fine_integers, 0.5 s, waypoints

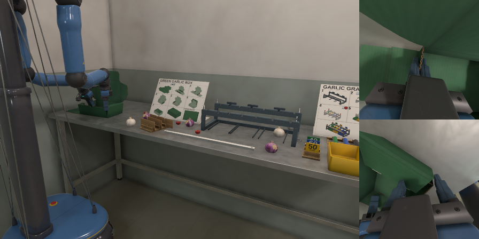R 405 -69 76, 15 15 -98, -70 -69 -21, 70. L 498 162 40, 50 2 -87, 5 -100 0, 6. Base. Camera -746 -1230 435, 85 45 -27, 47 -88 1
40467,-6915,7578,-27167,11384,-1162,7004,49765,16173,3995,-30229,-772,-8068,631,0,0,0

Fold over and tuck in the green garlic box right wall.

40857,-6254,7712,-26546,11241,-1617,6967,49701,16170,3189,-30335,-708,-7689,0,6,2,3
